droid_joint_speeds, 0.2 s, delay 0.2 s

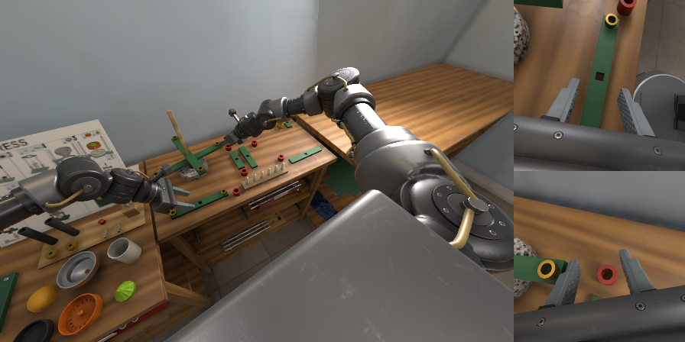R joints 90 40 -120 82 -14 -10 -75, 733 -266 63, 67 33 -67, 44 -90 0, 52. L joints 82 21 -97 95 -48 5 -111, 513 -6 56, -4 -57 -82, -100 7 0, 52. Torso joints 658. Camera 115 -42 590, 54 -35 -76, -54 -84 0

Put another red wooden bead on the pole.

[-0.18, -0.01, -0.01, -0.12, 0.16, 0.02, -0.10, 0.53, 0.00, 0.00, 0.00, 0.00, 0.00, 0.00, 0.00, 0.53, 0.000]
